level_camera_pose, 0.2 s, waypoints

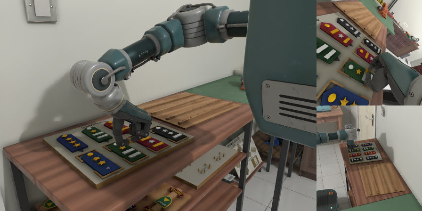R -71 287 564, 0 100 0, 71 0 70, 2, tips 18 33 107, 18 56 108, 6 45 63, -10 42 56, -22 42 51. Base. Camera 1175, 0 30 95, 100 1 0
R482572391500600500571500570002t500500500i500500500m500500500r500500500l500500500 B500500500

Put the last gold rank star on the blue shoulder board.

R476573379500600500576500565000t500505497i501494497r500499501l501499501 B500500501
